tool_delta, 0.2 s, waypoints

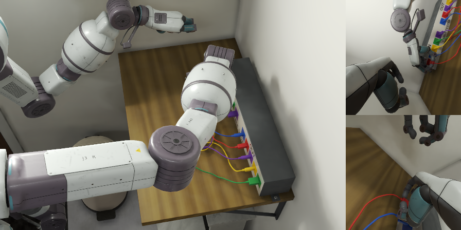R 153 1159 1007, 24 97 4, -9 -2 100, 3, tips 26 41 133, 30 74 135, 9 56 78. L 32 1025 1110, 47 72 51, -88 36 30, 5, tips 24 -40 133, 27 -77 135, 9 -54 93. Base. Camera 1205, -1 81 59, 100 1 0

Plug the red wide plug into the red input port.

R500500500500500500498t499499500m500500500 L501499501500500500500t500501500i500500500m500500500 B500500500
